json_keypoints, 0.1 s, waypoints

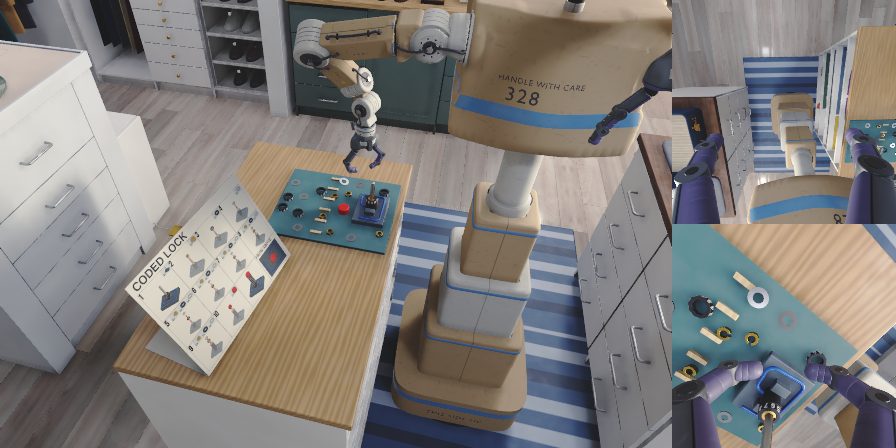R -85 -444 99, 0 0 -100, -56 83 0, 39, tips 0 -28 130, 0 27 131. L 396 82 616, 1 0 -100, 0 -100 0, 126, tips 0 75 146, 0 -74 147. Base. Camera 1119 -258 1062, -69 -16 -70, -22 98 -1
{"right": {"points": [-84.8, -444.0, 218.5, -67.9, -468.0, 98.4, -101.1, -419.2, 98.6], "thumb": [0.0, -28.4, 130.1], "index": [0.0, 27.3, 130.6]}, "left": {"points": [394.5, 82.1, 735.9, 395.9, 9.0, 615.9, 396.2, 155.1, 615.9], "thumb": [0.0, 74.5, 146.0], "index": [0.0, -74.1, 146.5]}, "base": [0.0, 0.0, 0.000]}

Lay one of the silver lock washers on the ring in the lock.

{"right": {"points": [-105.4, -452.5, 180.2, -89.5, -476.6, 60.3, -121.5, -428.7, 60.2], "thumb": [0.0, -28.9, 130.2], "index": [0.0, 26.3, 130.6]}, "left": {"points": [396.3, 82.3, 736.1, 396.0, 9.5, 615.9, 396.2, 155.6, 616.3]}, "base": [0.1, -0.1, 0.001]}
